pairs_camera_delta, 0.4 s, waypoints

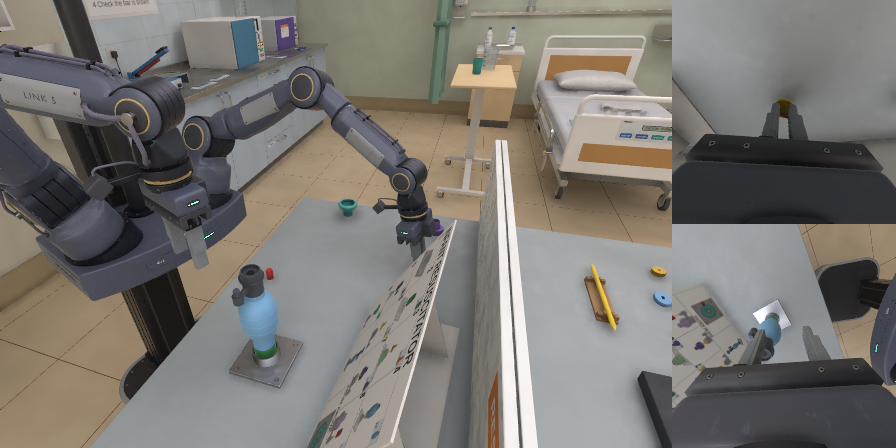R -230 44 593, 2 85 53, -75 -33 58, 53. L 210 89 947, 21 88 42, 55 -46 70, 12. Base. Camera 625, -3 -85 -53

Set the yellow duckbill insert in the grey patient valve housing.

R: position x=-60 y=-10 z=-22 rotation rx=+0.9 ry=+22.7 rz=+14.1 | L: position x=-96 y=-22 z=-94 rotation rx=-0.3 ry=-6.5 rz=-4.3 grip=-2 | base forward=+0 left=+0 turn_left=+0.0
